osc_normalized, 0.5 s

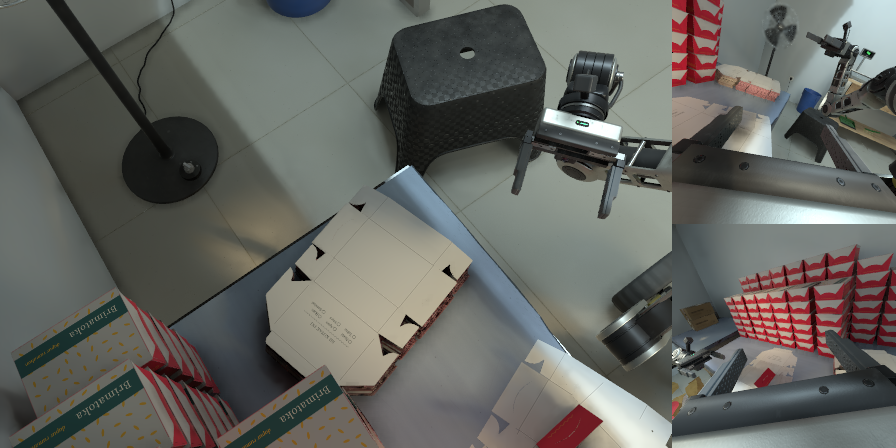R 324 -344 873, 81 58 -7, 58 -81 4, 110. L 316 64 703, 17 -98 -7, -97 -18 14, 110. Camera 725 -189 1636, -15 -37 -92, -82 56 -10

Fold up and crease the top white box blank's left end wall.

[0.000, 0.000, -0.185, 0.000, 0.000, 0.000, -1.00, 0.001, 0.000, -0.183, 0.000, 0.000, 0.000, -1.00]
